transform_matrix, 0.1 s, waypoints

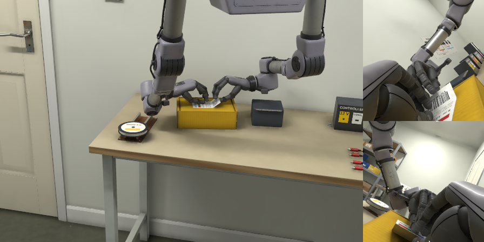R 335 -38 101, 1 73 -69, 20 67 71, 8, tips 14 33 124, 21 56 124, 5 57 125, -12 55 121, -30 55 109. L 350 17 89, -2 -75 -67, 2 66 -75, 1, tips 16 -41 123, 21 -58 125, 5 -57 125, -12 -58 122, -31 -59 110. Base. Camera -1340 654 777, 87 -28 -40, -30 -95 3
right matrix: -0.980 0.199 0.009 0.335 0.144 0.672 0.726 -0.038 0.139 0.713 -0.687 0.101; gripper: 0.008; thumb: 0.014 0.033 0.124; index: 0.021 0.056 0.124; middle: 0.005 0.057 0.125; ring: -0.012 0.055 0.121; little: -0.030 0.055 0.109
left matrix: -0.999 0.024 -0.025 0.350 0.035 0.665 -0.746 0.017 -0.002 -0.747 -0.665 0.089; gripper: 0.001; thumb: 0.016 -0.041 0.123; index: 0.021 -0.058 0.125; middle: 0.005 -0.057 0.125; ring: -0.012 -0.058 0.122; little: -0.031 -0.059 0.110
base: 0.000 0.000 0.000

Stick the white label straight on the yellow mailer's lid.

right matrix: -0.980 0.199 0.008 0.329 0.143 0.674 0.725 -0.060 0.139 0.711 -0.689 0.112; gripper: 0.007; thumb: 0.016 0.036 0.123; middle: 0.005 0.055 0.125; ring: -0.011 0.055 0.121; little: -0.029 0.054 0.110
left matrix: -0.999 0.023 -0.025 0.346 0.034 0.667 -0.744 0.007 0.000 -0.745 -0.667 0.088; gripper: 0.016; thumb: 0.013 -0.026 0.127; index: 0.021 -0.058 0.126; middle: 0.005 -0.058 0.126; little: -0.031 -0.060 0.110
base: 0.000 0.000 -0.001
